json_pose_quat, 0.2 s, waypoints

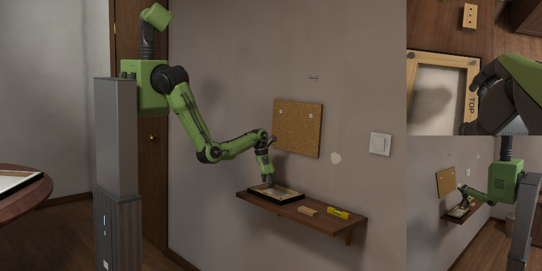R 526 -293 968, 34 33 -88, -32 -84 -44, 52, tips 15 14 124, 24 80 125, 6 80 125, -10 40 66. Base. Camera -789 -1494 1517, 60 78 -19, 79 -61 2
{"arm": {"position": [0.526, -0.293, 0.968], "rotation": [0.204, -0.949, 0.198, -0.135], "gripper": 0.052, "thumb": [0.015, 0.014, 0.124], "index": [0.024, 0.080, 0.125], "middle": [0.006, 0.080, 0.125], "ring": [-0.010, 0.040, 0.066]}, "base": [0.000, 0.000, 0.000]}

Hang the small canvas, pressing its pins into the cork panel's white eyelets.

{"arm": {"position": [0.527, -0.296, 0.966], "rotation": [0.195, -0.912, 0.329, -0.151]}}
